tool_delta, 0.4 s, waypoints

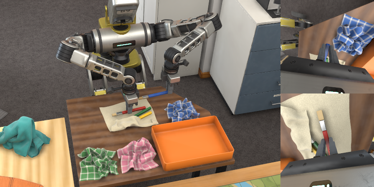R -24 1342 1362, 0 100 0, -34 0 94, 13. L 169 1286 1445, 0 100 0, 33 0 -94, 13. Base. Camera 2164, 1 67 74, 100 -2 0

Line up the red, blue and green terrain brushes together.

R501501503500500499496 L500500500500500499496 B500500500
